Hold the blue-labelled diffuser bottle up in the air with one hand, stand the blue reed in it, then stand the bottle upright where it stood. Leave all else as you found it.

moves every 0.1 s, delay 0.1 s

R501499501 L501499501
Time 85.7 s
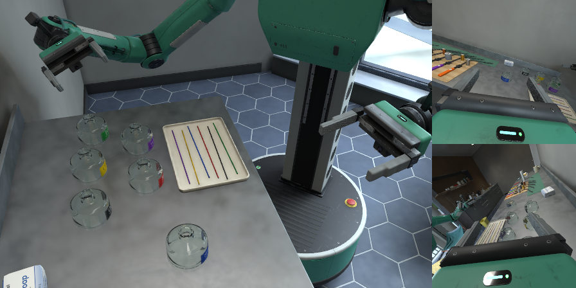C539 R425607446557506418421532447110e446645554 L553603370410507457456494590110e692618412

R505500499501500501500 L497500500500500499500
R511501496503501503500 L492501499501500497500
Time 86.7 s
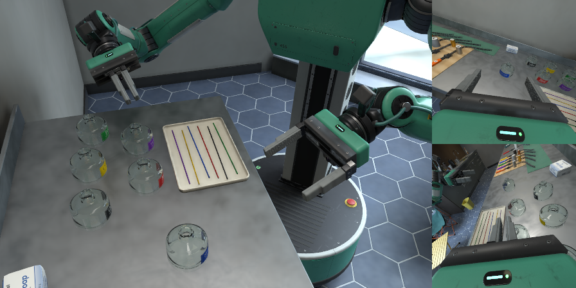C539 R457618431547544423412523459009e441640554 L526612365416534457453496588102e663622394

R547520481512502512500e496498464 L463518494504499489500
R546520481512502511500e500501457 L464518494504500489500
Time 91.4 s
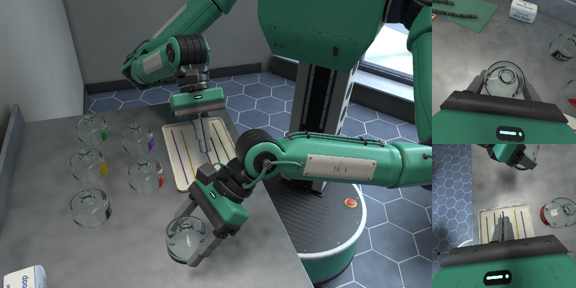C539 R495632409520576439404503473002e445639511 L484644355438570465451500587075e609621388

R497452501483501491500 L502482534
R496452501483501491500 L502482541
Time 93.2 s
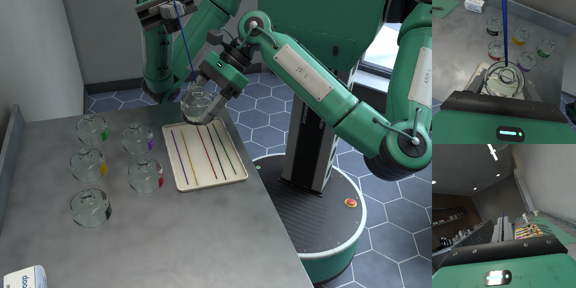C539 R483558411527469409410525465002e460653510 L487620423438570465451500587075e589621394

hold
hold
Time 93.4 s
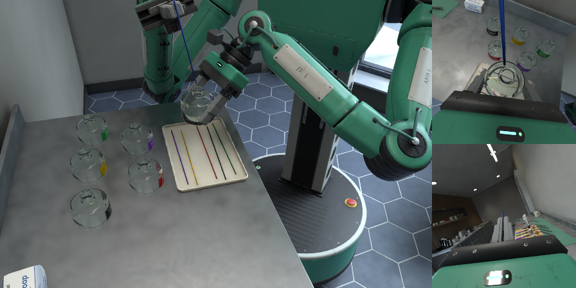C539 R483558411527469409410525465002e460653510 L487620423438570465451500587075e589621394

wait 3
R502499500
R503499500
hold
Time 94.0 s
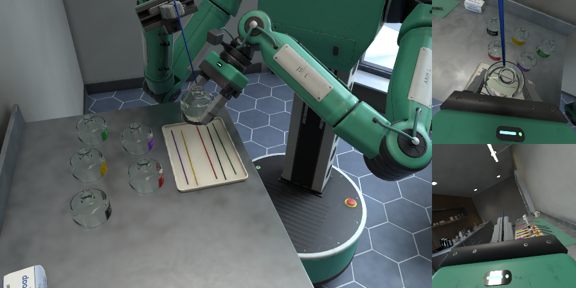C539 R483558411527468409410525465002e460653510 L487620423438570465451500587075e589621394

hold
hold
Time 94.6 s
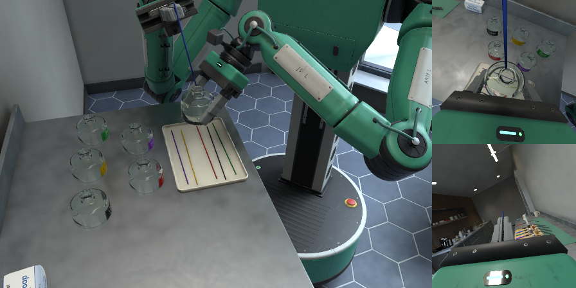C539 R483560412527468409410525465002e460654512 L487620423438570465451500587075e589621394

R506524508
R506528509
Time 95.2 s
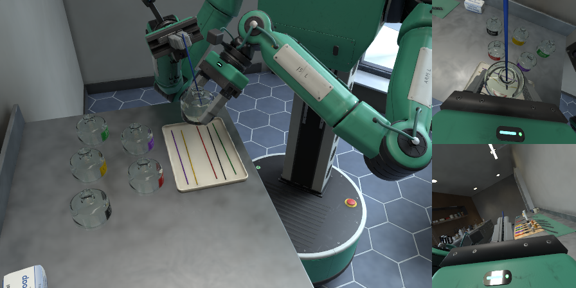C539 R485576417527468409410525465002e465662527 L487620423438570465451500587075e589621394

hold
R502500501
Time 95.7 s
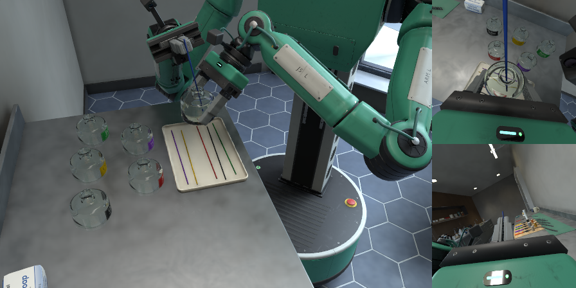C539 R486578418527469409410525465002e466663530 L487620423438570465451500587075e589621394

hold
hold
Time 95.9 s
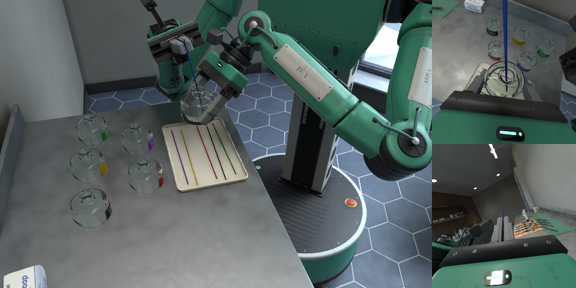C539 R486578418527469409410525465003e466663530 L487620423438570465451500587075e589621394

hold
R501499501 L501499499
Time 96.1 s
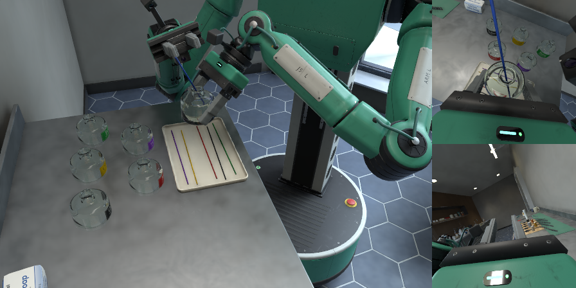C539 R486578418527469409410525465034e466663530 L487620423438570465451500587075e589621394

R499497505 L501501494
R497496511 L501503485
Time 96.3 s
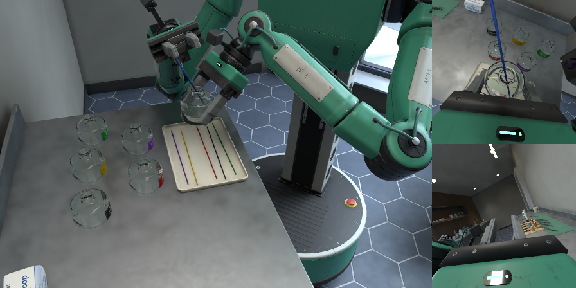C539 R486578418527468409410525465034e466663530 L487620422438570465451500587075e589621394

R493493521 L500507472
R488491530 L499511461
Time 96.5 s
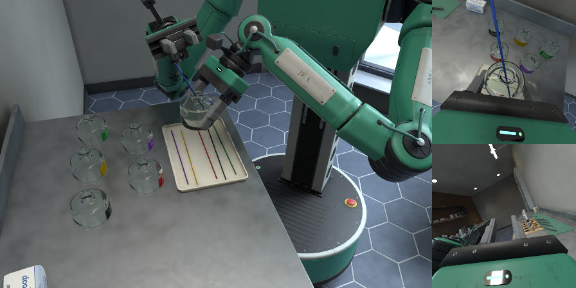C539 R484577421527469409410525465034e465662532 L487621418438570465451500587075e591621393

R486489534 L499514454e524504494
R487489534 L500515451e523505495
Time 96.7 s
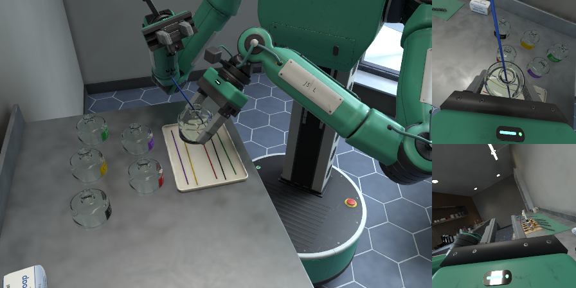C539 R481575428527469409410525465034e462661538 L486624409438570465451500587075e596621392

R490491528 L500515451
R493493520 L499515451
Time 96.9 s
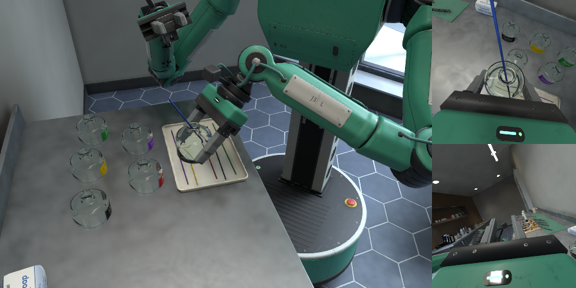C539 R478573436527469409410525465034e459659546 L486628398438570465451500587075e601622390

R496495511 L499515451
L500515450
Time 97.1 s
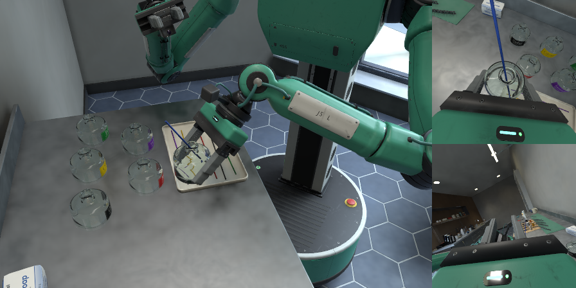C539 R477572439527469409410525465034e457657551 L485632387438570465451500587075e605622389

R501499501 L499515450
R502499501 L499515451
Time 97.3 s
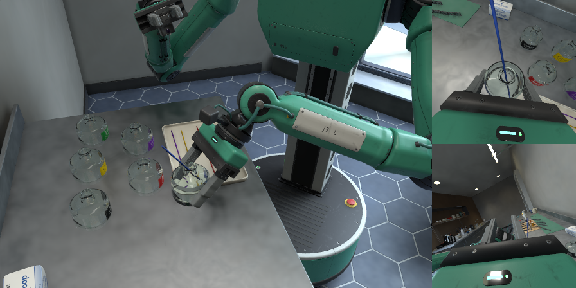C539 R476572439527469409410525465034e457656552 L485636376438570465451500587075e608622388

L499514456
L500513461e498501501
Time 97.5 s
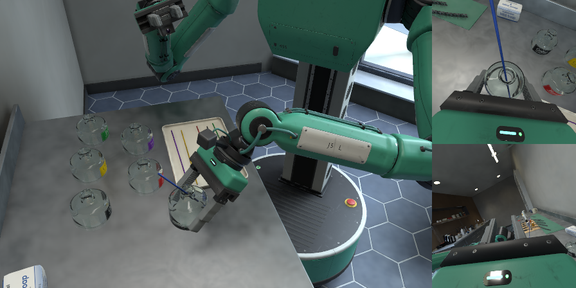C539 R476572440527469409410525465034e457656552 L484640365438570465451500587075e609621388

L500512469
L500511479
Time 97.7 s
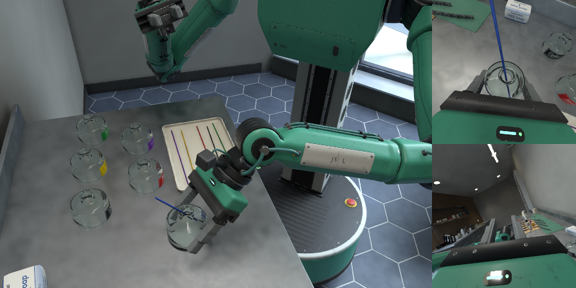C539 R476572440527469409410525465034e457656552 L484643357438570465451500587075e609621388

L500510489
R501499501 L500508496
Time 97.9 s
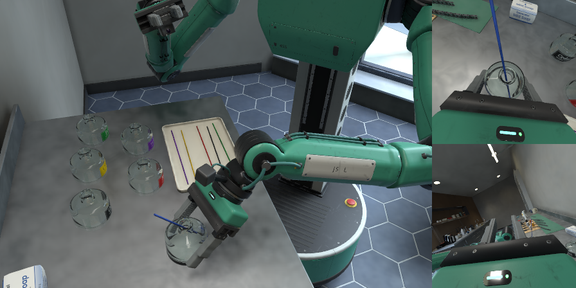C539 R476572440527469409410525465034e457656552 L484645353438570465451500587075e609621388

L501506500500500500500
L501503501
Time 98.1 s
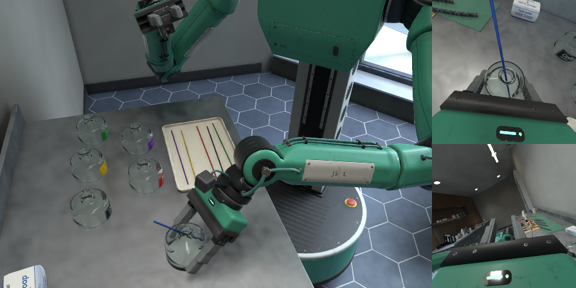C539 R476572440527469409410525465034e457656552 L484648352438570465451500587075e609622388

L501501501
hold
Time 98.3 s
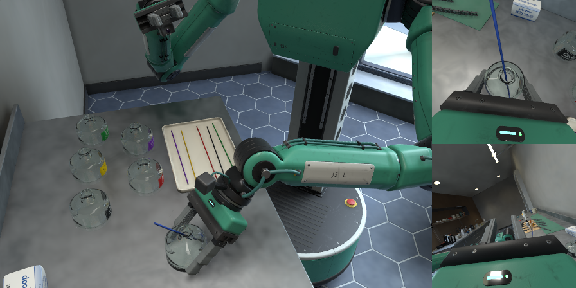C539 R476572440527469409410525465034e457656552 L484648352438570465451500587075e609622389

hold
L501500501500500500527
hold
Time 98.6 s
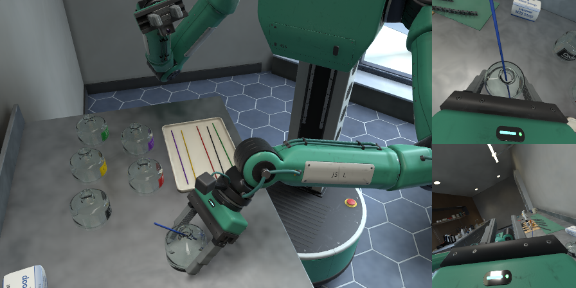C539 R476572440527469409410525465034e457656552 L484648352438570465451500587075e609622389

L501500500
hold
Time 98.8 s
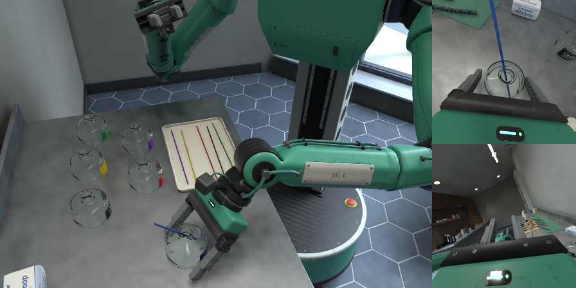C539 R476572440527469409410525465034e457656552 L484649352438570465451500587102e609623389

L503496502
L507492504
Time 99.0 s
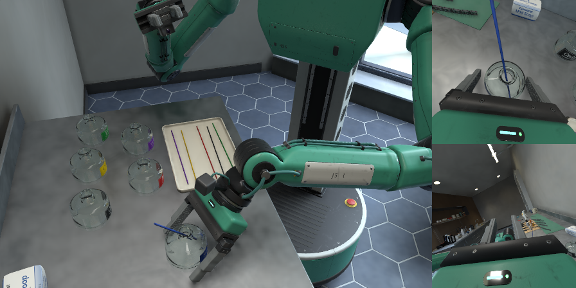C539 R476572440527469409410525465034e457656552 L484649352438570465451500587102e609623389

L514483508
L522473512
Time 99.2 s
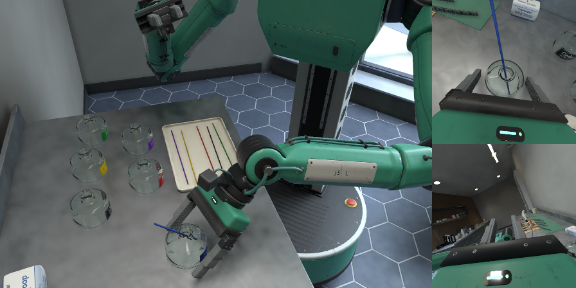C539 R476572440527469409410525465034e457656552 L485648353438570465451500587102e610622388

L526465514
L526461514
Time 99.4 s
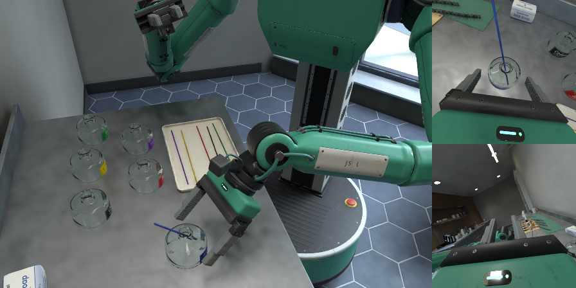C539 R476572440527469409410525465034e457656552 L489642355438570465451500587102e614621387

L521465512
L514476509
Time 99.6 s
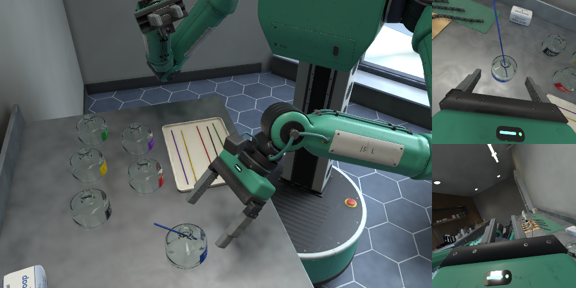C539 R476571440527469409410525465034e457656552 L496632359438570465451500587102e619618385

L508487505
hold
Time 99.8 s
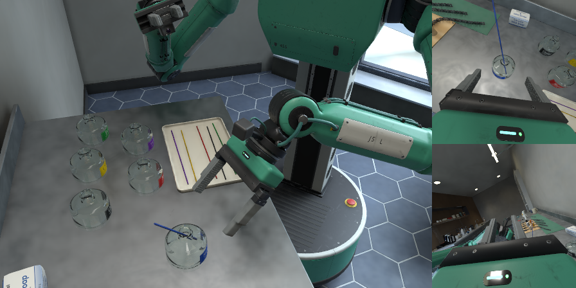C539 R476572440527469409410525465034e457656552 L498628361438570465451500587102e621616384

hold
hold
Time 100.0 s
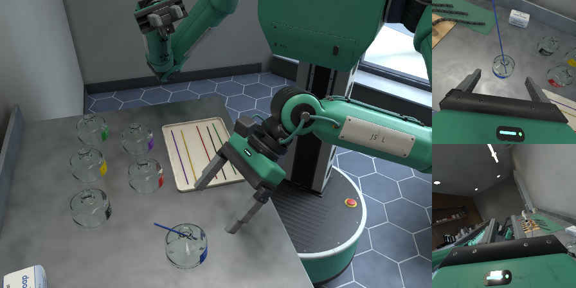C539 R476572440527469409410525465034e457656552 L499627360438570465451500587102e622615384

hold
hold
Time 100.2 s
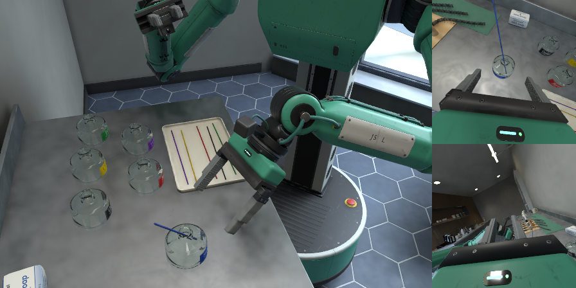C539 R476572440527469409410525465034e457656552 L499627360438570465451500587102e622615384

hold
hold
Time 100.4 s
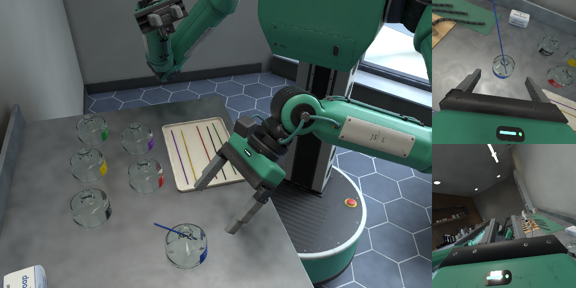C539 R476572440527469409410525465034e457656552 L499627360438570465451500587102e622615384

hold
hold
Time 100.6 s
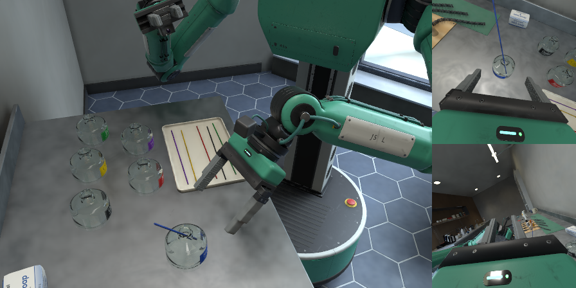C539 R476572440527469409410525465034e457656552 L499627360438570465451500587102e622615384

done
